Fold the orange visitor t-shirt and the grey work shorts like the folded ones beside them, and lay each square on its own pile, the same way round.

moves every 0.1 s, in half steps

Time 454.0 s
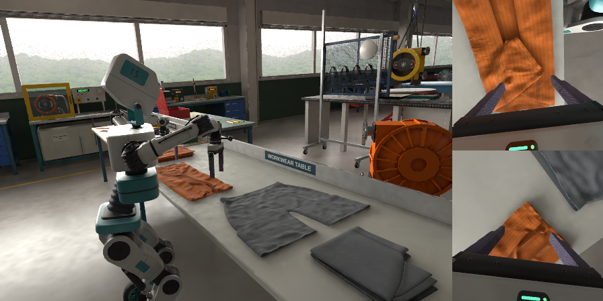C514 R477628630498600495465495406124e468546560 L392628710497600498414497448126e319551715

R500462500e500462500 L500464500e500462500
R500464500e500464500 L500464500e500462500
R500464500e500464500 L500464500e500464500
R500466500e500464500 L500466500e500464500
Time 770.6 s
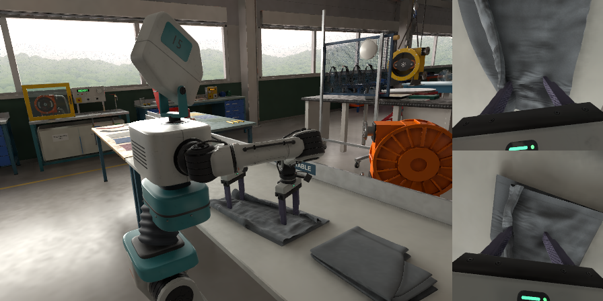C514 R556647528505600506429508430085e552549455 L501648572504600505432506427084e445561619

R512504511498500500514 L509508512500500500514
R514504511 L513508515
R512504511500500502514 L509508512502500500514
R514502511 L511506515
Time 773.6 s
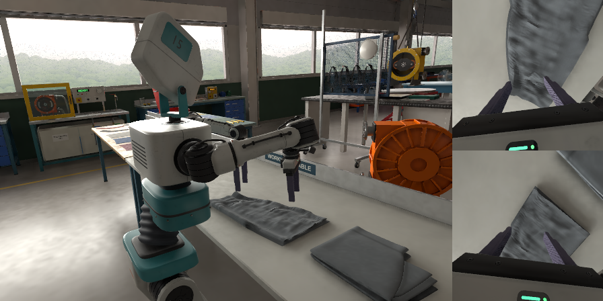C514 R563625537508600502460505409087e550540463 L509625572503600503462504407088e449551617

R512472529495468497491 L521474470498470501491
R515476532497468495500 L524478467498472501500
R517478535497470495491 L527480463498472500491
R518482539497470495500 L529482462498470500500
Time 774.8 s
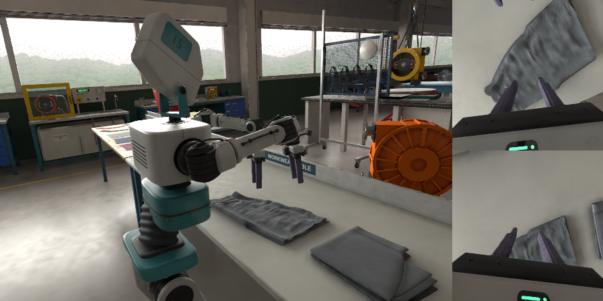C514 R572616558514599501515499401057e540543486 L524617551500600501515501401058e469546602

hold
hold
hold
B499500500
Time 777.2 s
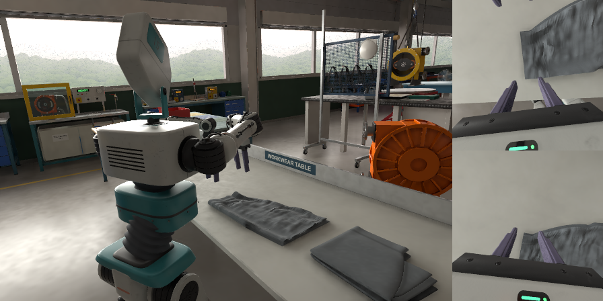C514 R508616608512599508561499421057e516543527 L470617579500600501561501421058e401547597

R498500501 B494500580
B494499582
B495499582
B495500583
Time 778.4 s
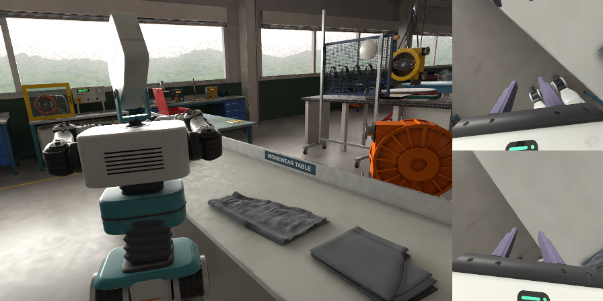C514 R398616627504599514599499483057e459543572 L390617579499600501599501483058e326547546

B496499566
B496500561
B496500556
B496500551
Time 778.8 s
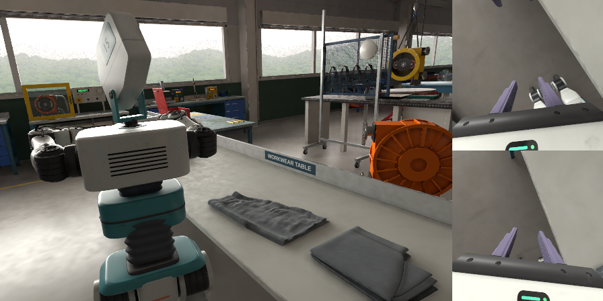C514 R372616618501599514600499501057e440543576 L372617570499600501600501501058e315547525

R502500500 L502500500 B497500546
B498500540
B498500534
B498500527
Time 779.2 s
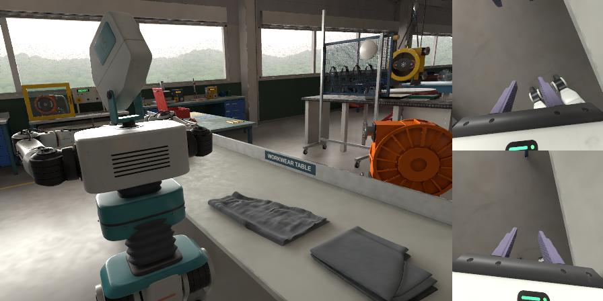C514 R355616611499599514599499513057e428543577 L361617563499600501599501513058e310547510

R502500500 L502500500 B499500521
B499500514
R501500502 B499500507
hold
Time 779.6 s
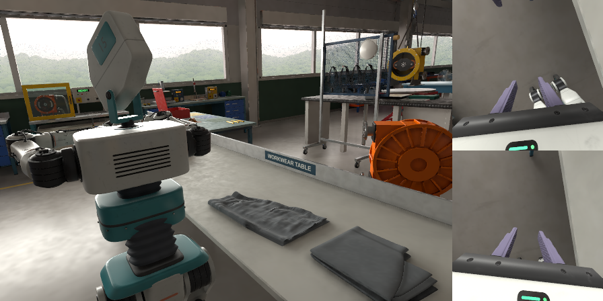C514 R351616608499599514599499517057e424543576 L359617560499600501599501517058e308547505

hold
hold
hold
hold
B497500500
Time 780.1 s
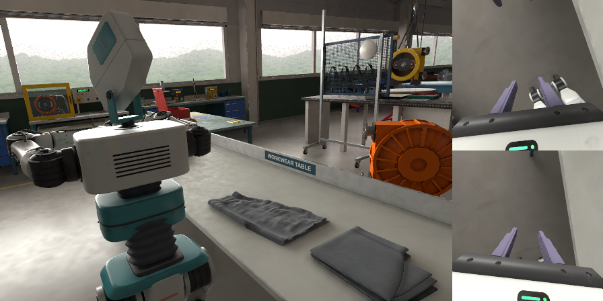C514 R351616608498599514599499517057e424543577 L359617561499600501599501517058e308547505

B488500500
B474500500
B461500500
B451500500
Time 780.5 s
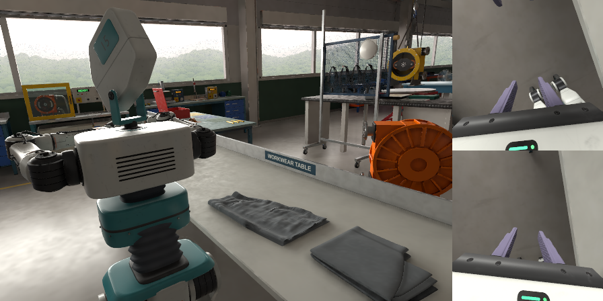C514 R358616597499599514599499517057e429543568 L365617550499600501599501517058e314547496

B444500500
B439500500
B439500499
B442500499
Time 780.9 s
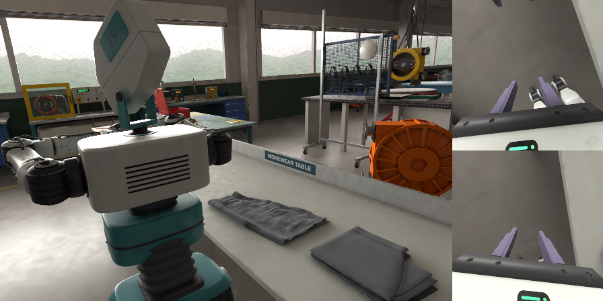C514 R372616574498599514599499516057e442543546 L379617527499600501599501516058e327547474

B447500500
B456500500
B467500500
B480500500
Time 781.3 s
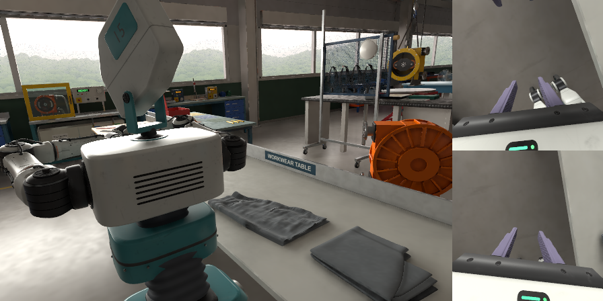C514 R381616559498599515599499516057e453543529 L388616511499600501599501516058e337547457

hold
B500500495
B501500487
B500500477
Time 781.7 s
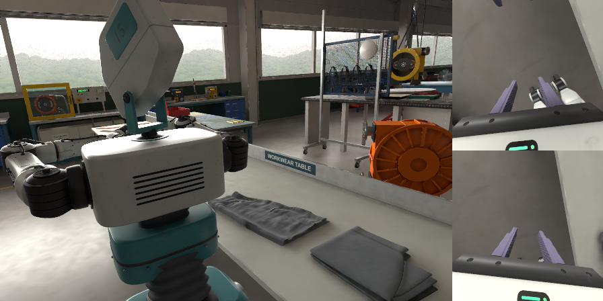C514 R385616561499599514599499514057e456543527 L391617513499600501599501514058e339547458

R502498499 B500500469
R502500500 L502500500 B500500461
R501500502 B499500453
L502500500 B499500445
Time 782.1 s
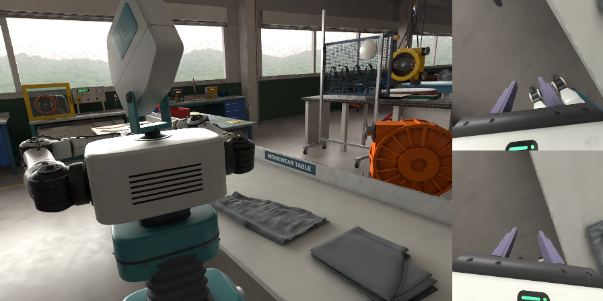C514 R403616568501599514600499501057e468543526 L403617520499600501600501501058e344547470

B500500439
R502500500 B500500434
B500500430
L502500500 B500500425
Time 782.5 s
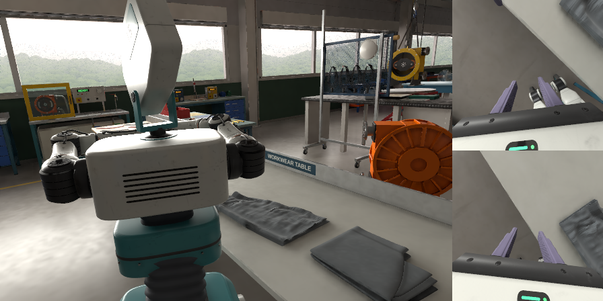C514 R435616575504599514598499480057e489543521 L425617528499600501598501480058e356547491

B500500422
B500500420
B500500419
B500500419
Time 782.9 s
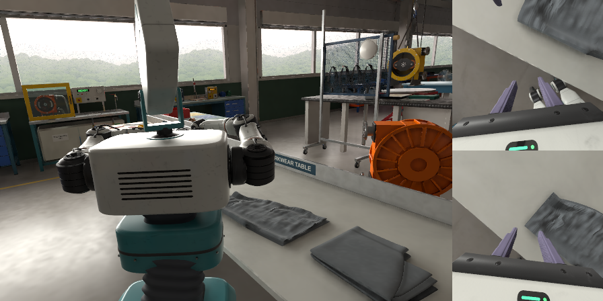C514 R473616574507599513590499457057e512543509 L452617531499600501590501457058e376547512

B500500420
B500500422
B500500425
B500500429
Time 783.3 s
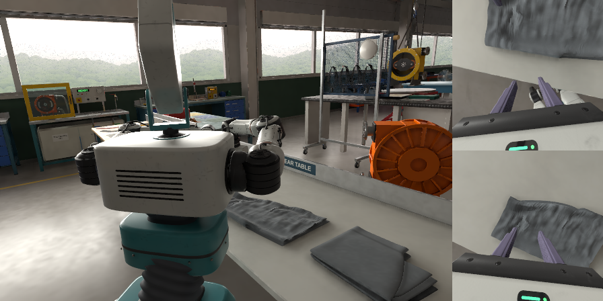C514 R508616565509599511578499437057e531543492 L477617528500600501578501437058e400547527

B500500434
B500500440
B500500446
B500500452
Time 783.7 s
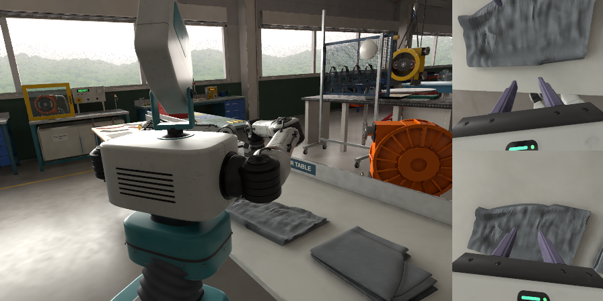C514 R533616552511599509565499424057e543543475 L496617521500600502565501424058e420547535

B500500460
R498500501 L498500501 B500500469
B500500477
B500500486
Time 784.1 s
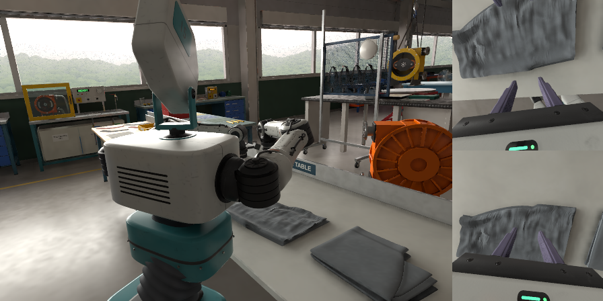C514 R544616545512599508558499419057e547543466 L504617517500600502558501419058e432547538

L498500500 B501500494
R498500501 B509500499
B522500501
B531500501
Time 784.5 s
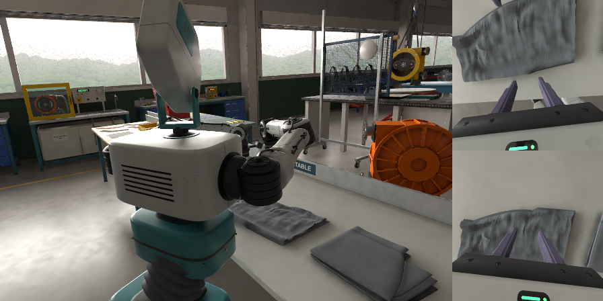C514 R547616549512599508558499419057e550543469 L508616522501600502558501418058e435547542

B527500500
B514500499
R497496495 L497496495
hold
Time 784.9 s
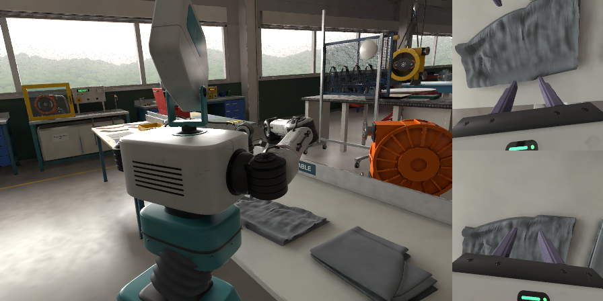C514 R550616554512599508558499418057e554543475 L511617526500600501558501418058e439547548

hold
hold
hold
hold
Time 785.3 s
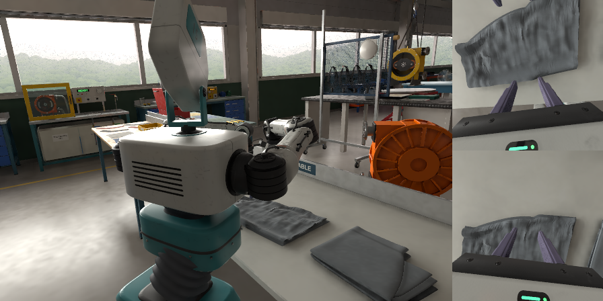C514 R550616554512599508558499418057e554543475 L511617526500600502558501418058e439547548

R500510498 L502508499
R503522497 L505520497
R506536493 L507536496
R509548490500502500500 L511548496498502500500
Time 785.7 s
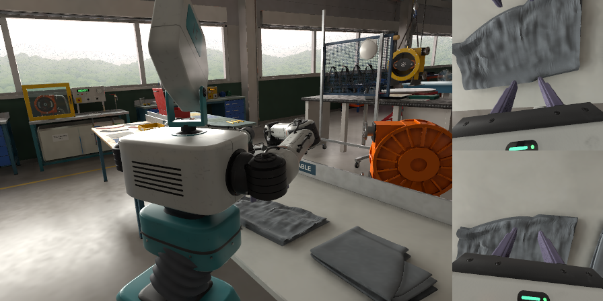C514 R551622553512599507558499418057e555545474 L512622526500600501558501418058e440549547

R506558491 L511554496
R506560493500502500500 L509556496498502500500
R505558495 L505558497500502500500
R502558499500502500500 L502560500
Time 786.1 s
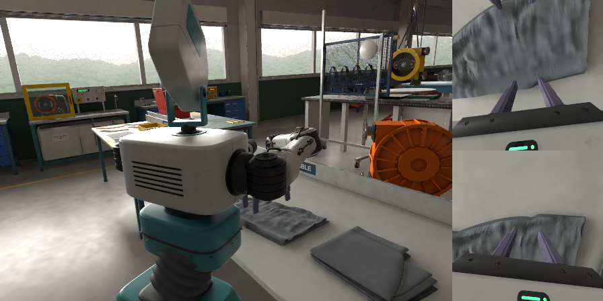C514 R553635551512599507556499417057e556551474 L514635525500600500556500417058e442556547

R500556500 L500558500e505522497
R498552500 L500554500
R500538500 L500540500
R500524500 L500526500
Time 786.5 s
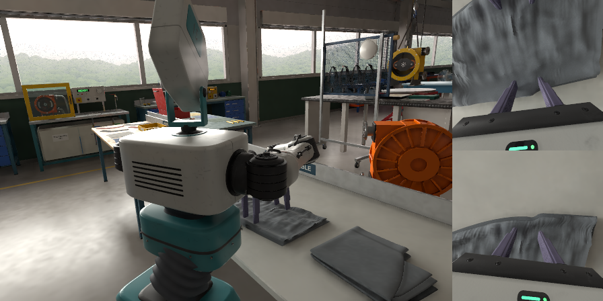C514 R553645551512599507556499417057e555558475 L514645525500600500556500417058e443561546

R500510500 L500512500
R500504500
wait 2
L500500500
R500502500 L500504500
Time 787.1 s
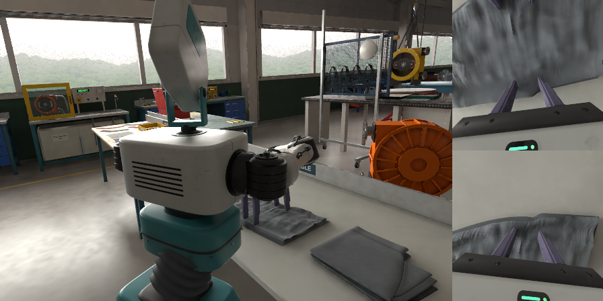C514 R552646551512599507556499417057e554559475 L514646525500600500556500417058e444562546

R502504500 L500508500
R502506500 L500510500
R500506500 L500510500
L500510500
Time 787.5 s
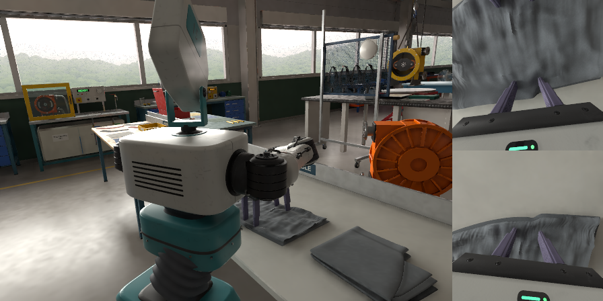C514 R553647551512599507556499417057e554559475 L514648525500600500556500417058e444563546

R500502500 L500510500
R500504502 L500512500
R501506502
hold
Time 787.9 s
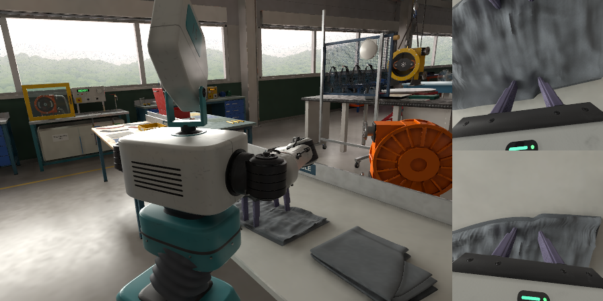C514 R553648552512599507556499417057e554560475 L514649525500600501556500417058e444563545

R502504500 L500508500
R500504500
R500506500
hold
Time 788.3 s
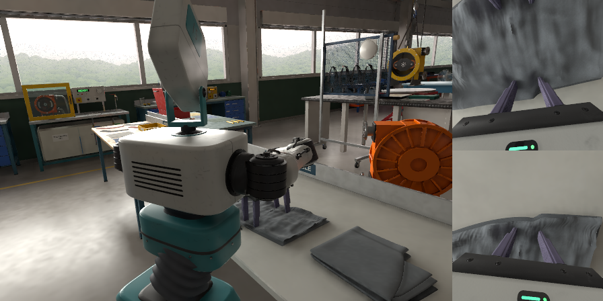C514 R553648552512599507556499417057e554560475 L514649525500600501556500417058e444563545

R502506500500500500495 L500510500500500500494
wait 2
R502506500
R502508500
hold
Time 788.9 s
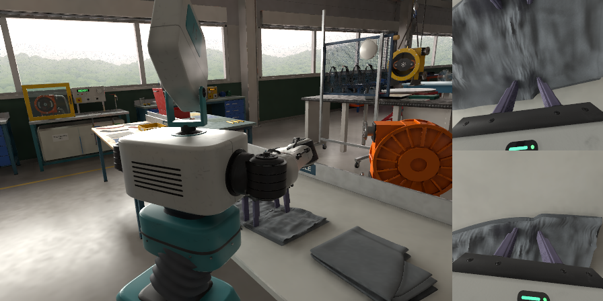C514 R553648552512599508556499417052e554560475 L514648525501600501556500417052e444563545

R502508500498500500494 L498510501498500501495
hold
R500508498500500500495 L498510501500500502494
hold
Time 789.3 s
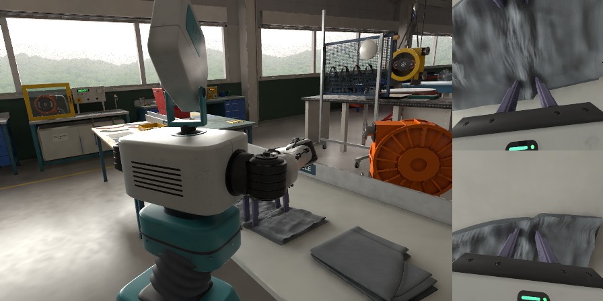C514 R553648552512599508556499417043e554560475 L514648525500600500556500417043e444564545

R500508498498500500494 L498510500500500500494
hold
R500508500498500500495 L498510500500500500494
L498512500
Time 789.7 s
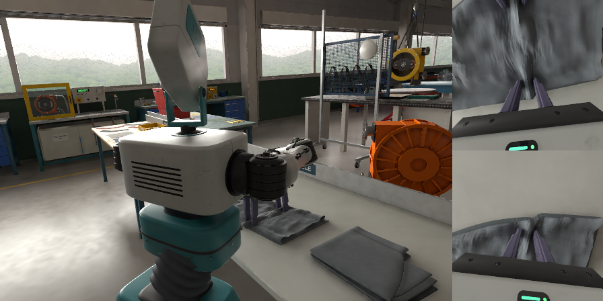C514 R553648552512599507556499417033e553560476 L514648525501600501556500417033e444564546

R500508498500500500494 L498512500500500502494
hold
R500508498500500502494 L498510500498500501494
hold
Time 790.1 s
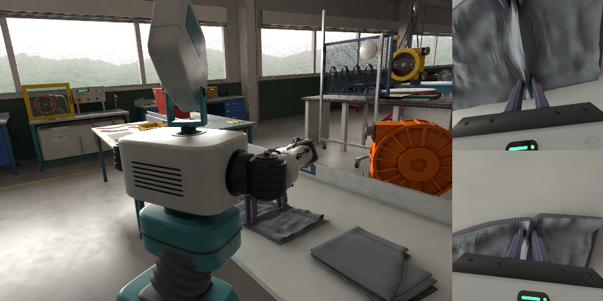C514 R553648552512599508556500417022e554560475 L514648525500600500556500417023e444564545

R500508498498500500495 L496512501500500500494
hold
R502510500498500500494 L496512501500498502493
hold
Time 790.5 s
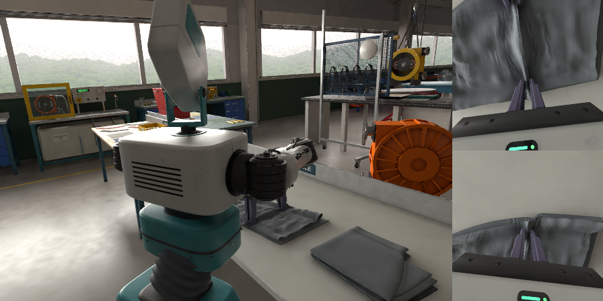C514 R553648552512599507556499417013e553560476 L514649525501600501556500417013e444564546

R500510498500500500493 L498512500500500502493
R500508498500500500493 L498512500500500502493
R500508498500500500494 L498512500500500502494
R500510500498500500494 L496512499498500501494
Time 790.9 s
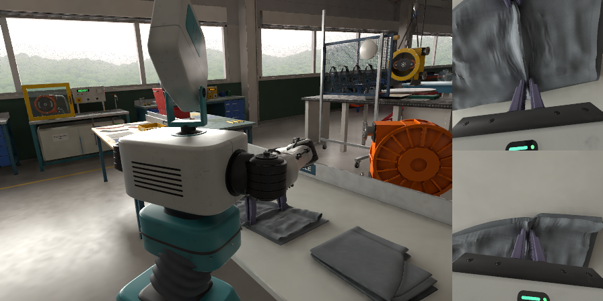C514 R553648552512599508556500417011e554560475 L514649525500600501556500417011e444564545

R500510500498500500495 L496512499498500500494
L498512501500500500500
hold
hold
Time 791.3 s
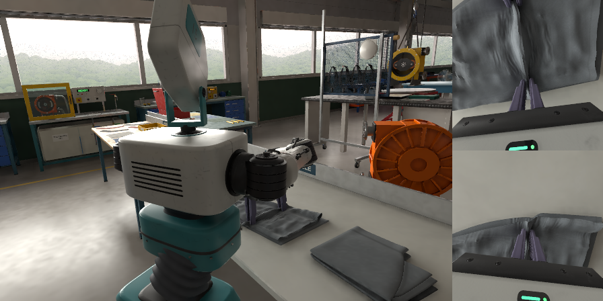C514 R553648552512599507556499417011e553560476 L514649525501600501556500417011e444564545

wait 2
R500504500 L496506499
R500498500 L496500499
R500488500 L498490501
R500478500 L498478500500500502500
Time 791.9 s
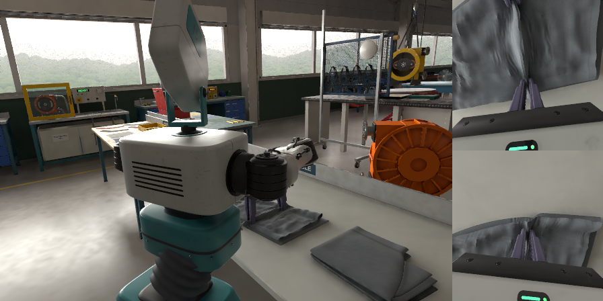C514 R553647552512599507556499417010e554560475 L514648525501600500556500417010e443563546

R500470500 L500470500
R502468500 L500468500500500502500
R502470500 L500468500
R500470500 L500470500
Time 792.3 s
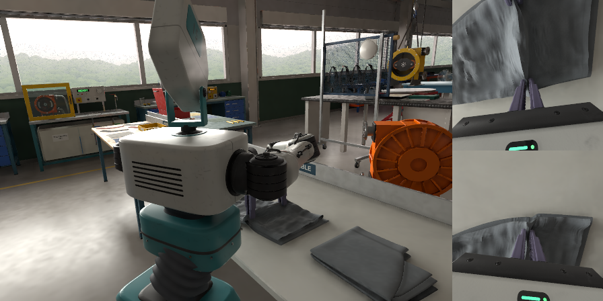C514 R553641552512599507556499417010e555556475 L514641525500600500556500417010e443560546

R500470500 L500470500
R500472500 L500472500
R500478500 L500478500
R500486500 L500486500
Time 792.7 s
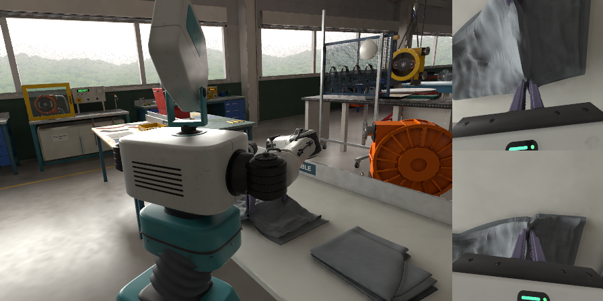C514 R553634552512599507556499417010e556552474 L514635525499600500556500417010e443557546

hold
hold
hold
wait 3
R499500498
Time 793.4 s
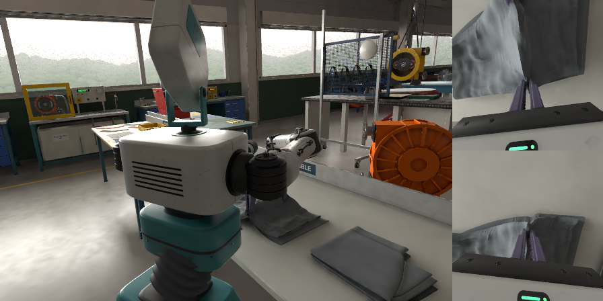C514 R553634552512599507556499417010e556552474 L514634525499600500556500417010e443557546

hold
hold
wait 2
R500506500 L500506500
R500514500 L500512500
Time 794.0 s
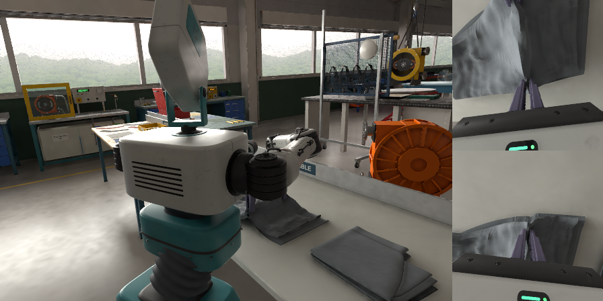C514 R553634551512599507556499417010e556552474 L514634525499600500556500417010e443557546

R500524502 L500522500
R500530502 L500528500e502508499
R500532500 L500532500e502508499
R500532500 L500532498
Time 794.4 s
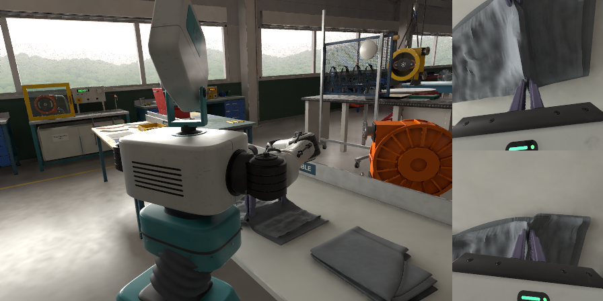C514 R553640552512599507556499417010e555556475 L514640525499600500556500417010e444559546

R500532500 L500534498
R500530502501500502500 L500532500
R500524502 L500524500
R502516500500500500510 L500516500499500498510
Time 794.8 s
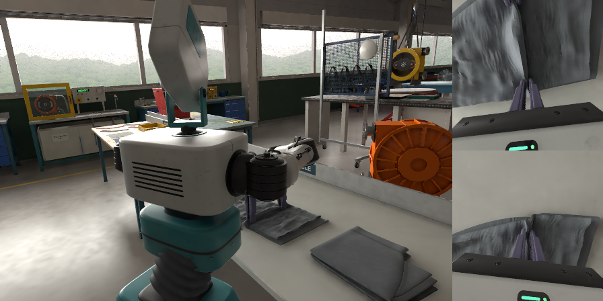C514 R553646552511599507556500417010e554560475 L514647525499600500556500417010e444563545

R500508500 L500508500
R500506500 L500504502500500500500
hold
hold
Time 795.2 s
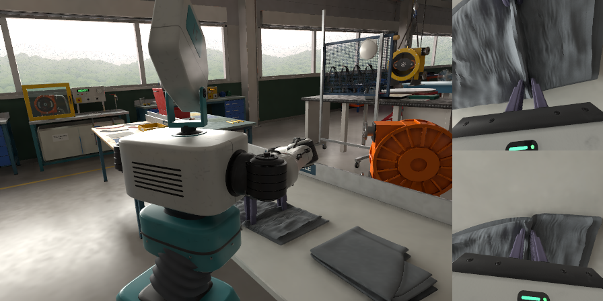C514 R553647552512599507556499417021e554560475 L514648525500600500556500417020e444564546

L500500500
R500500500500500500497
hold
hold
R500500500500500500509
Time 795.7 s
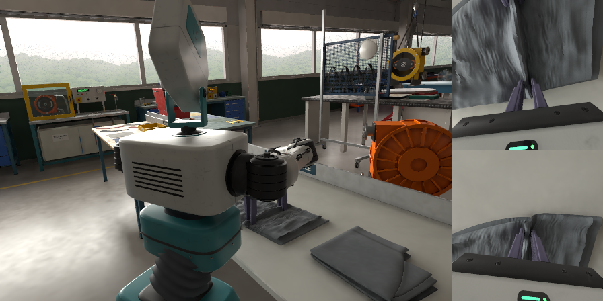C514 R553648552512599507556499417018e554560475 L514648525500600500556500417020e444563546

hold
hold
R500500500500500500512 L500500500500500500512
hold
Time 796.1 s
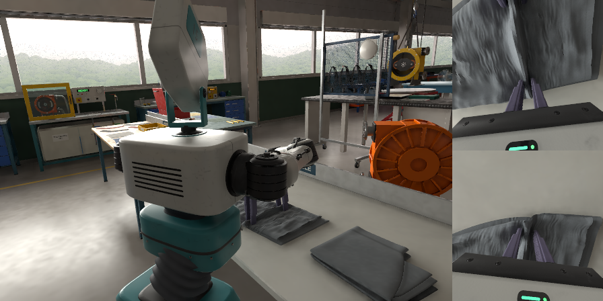C514 R553648552512599507556499417031e554560475 L514648525500600500556500417020e444563546

hold
hold
hold
hold
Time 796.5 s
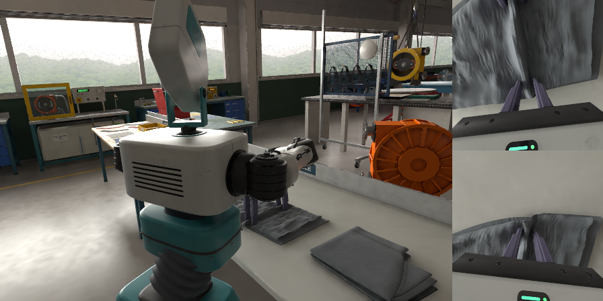C514 R553647552512599507556499417031e554560475 L514648525500600500556500417032e444563546

R500500500500500500512 L500500500500500500512
hold
hold
hold
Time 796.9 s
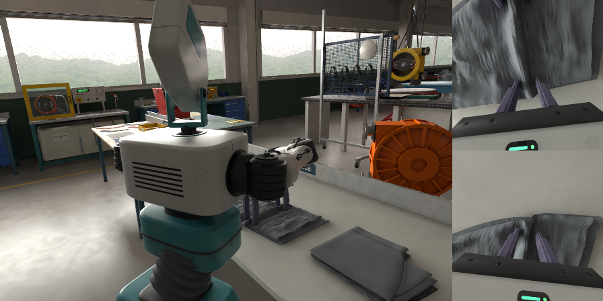C514 R553647552512599507556499417043e554560475 L514648525500600500556500417044e444563546

hold
hold
R500500500500500500513 L500500500500500500512
hold
R500500500500500500497
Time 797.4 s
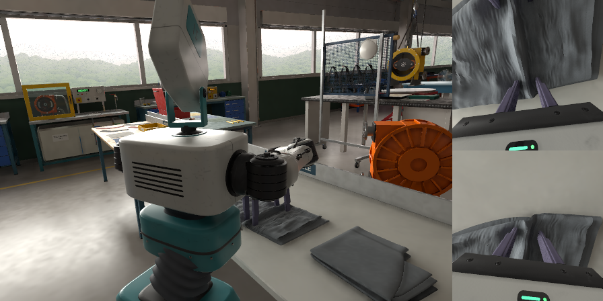C514 R553647552512599507556499417056e554560475 L514648525500600500556500417044e444563546

R502500500500500500490
R502500500500500500490
R500502500500500500510
hold
